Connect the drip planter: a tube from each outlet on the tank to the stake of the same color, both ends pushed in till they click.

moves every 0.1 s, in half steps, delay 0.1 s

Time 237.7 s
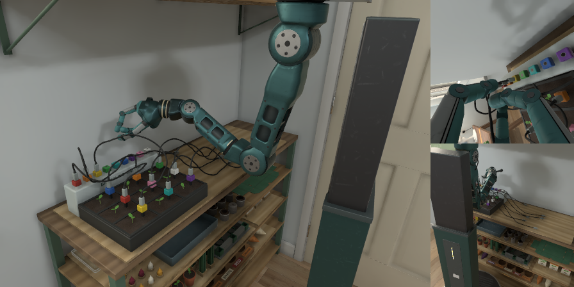C524 R424594482419558491558578477017t500484652i489494632m481511652e534601452

R502472499516500502500
hold
hold
R498500501
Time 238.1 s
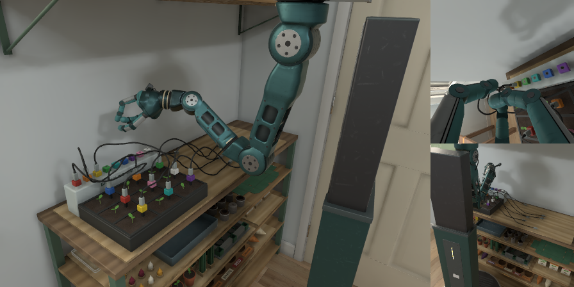C524 R425587482418557499557582489017t500484652i489494632m481511652e533601453

hold
hold
R517494521507506501500
R538488545515514500500
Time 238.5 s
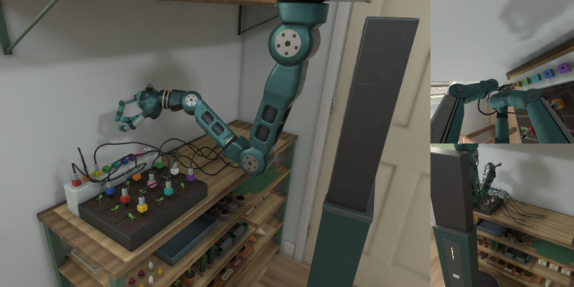C524 R425587482418557499556582489017t500484652i489494632m481511652e533601453

R554484564523518499500
R561482576527522498500
R566486581528524495500
R566492581527526491500
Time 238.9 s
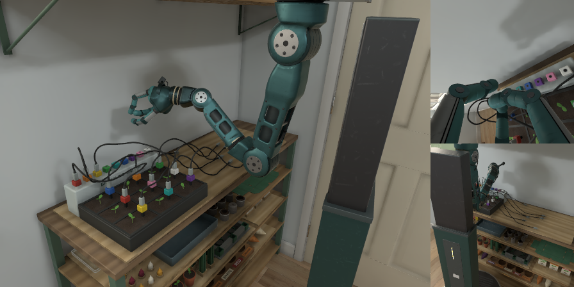C524 R435584496419555518555583495017t500484652i489494632m481511652e537602452

R564498582525526488500
R564504582524524486500
R564510582524524484500
R564516582522524480500
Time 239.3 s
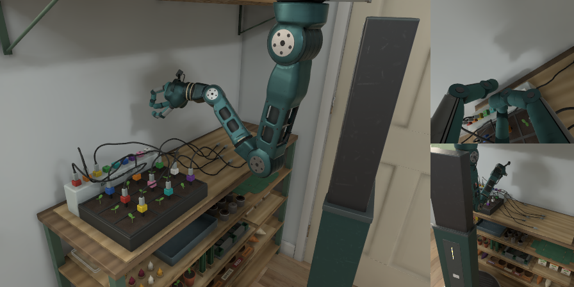C524 R449583514428556542561579500017t500484652i489494632m481511652e540602452

R561524581519524477500
R560528579518522475500
R560534579515520474500
R558540578512518471500
